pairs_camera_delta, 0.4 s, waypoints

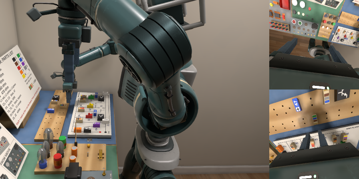R -378 56 1186, -13 88 45, -13 -47 88, 28. L -167 -57 554, -13 88 45, -13 -47 87, 110. Base. Camera 724, 13 -88 -45

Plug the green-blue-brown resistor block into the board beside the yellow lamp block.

R: position x=-41 y=+18 z=+17 rotation rx=+0.1 ry=+0.0 rz=+0.1 | L: position x=+0 y=+0 z=+0 | base forward=+0 left=+0 turn_left=+0.0
